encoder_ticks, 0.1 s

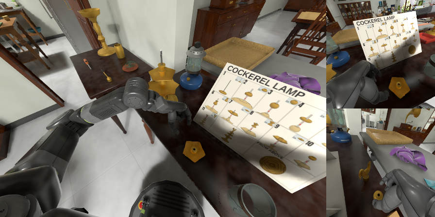R joints 83 78 -81 68 127 -53 -23, 535 -514 52, -3 41 -91, 100 9 0, 29, tips 15 16 125, 15 77 125, 7 43 74, -10 40 66, -22 39 60. L joints 67 38 -53 126 74 -70 45, 387 -1 119, -33 -37 -87, -75 66 0, 30, tips 15 -16 125, 15 -77 126, 7 -44 74, -10 -40 66, -22 -40 59. Torso joints 166. Base. Camera 169 16 499, 60 16 -78, 21 -98 -4
2995,2937,1129,2817,3487,1441,1788,29,15,16,125,15,77,125,7,43,74,-10,40,66,-22,39,60,2810,2482,1439,3480,2893,1256,2559,30,15,-16,125,15,-77,126,7,-44,74,-10,-40,66,-22,-40,59,166,0,0,2048

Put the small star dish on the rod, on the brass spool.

2996,2937,1128,2818,3486,1441,1790,29,15,16,125,15,77,125,7,43,74,-10,40,66,-21,39,60,2772,2428,1383,3482,2831,1278,2545,30,16,-15,124,15,-77,126,7,-43,73,-10,-40,65,-21,-39,59,166,0,0,2048
